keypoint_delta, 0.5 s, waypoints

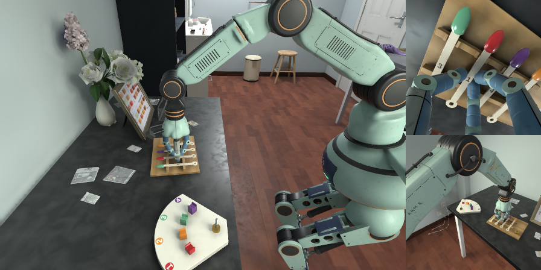R -84 488 651, 0 100 0, -14 0 99, 9, tips 0 -18 148, 8 5 147, -8 5 147. Base. Camera 1256, 1 53 85, 100 -1 0

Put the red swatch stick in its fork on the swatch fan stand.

R500489500499501504500501495t500506498i501497500m497500501 B500500500
